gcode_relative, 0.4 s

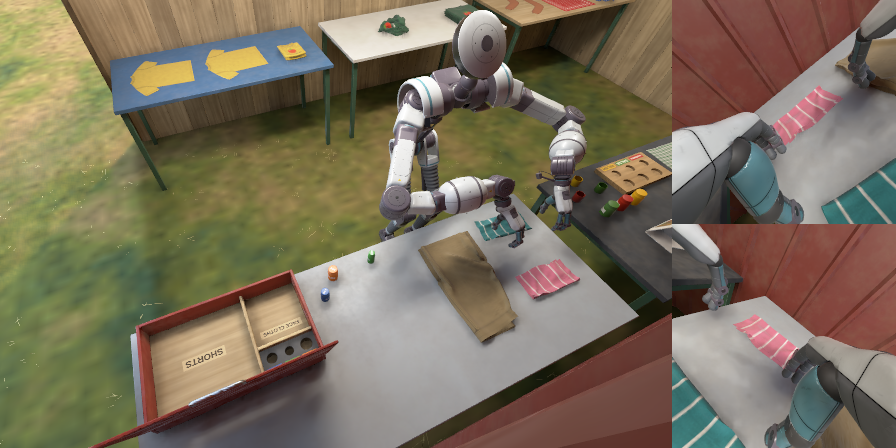R 642 -20 123, -1 -1 -100, 98 18 -1, 81, tips 21 7 153, 30 109 155, 6 109 154. L 651 231 123, -1 0 -100, -99 17 1, 82, tips 22 -7 153, 30 -109 155, 6 -109 154. Base. Camera 1197 -1077 1369, -57 25 -78, 39 92 0

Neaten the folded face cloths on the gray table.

T1 G91 G1 X0.0 Y0.0 Z0.0 A0.0 B0.0 C0.0 S81.8
T2 G91 G1 X-0.3 Y0.2 Z0.1 A0.0 B0.0 C0.0 S82.1
M100 (base) -4.3 0.0 0.0
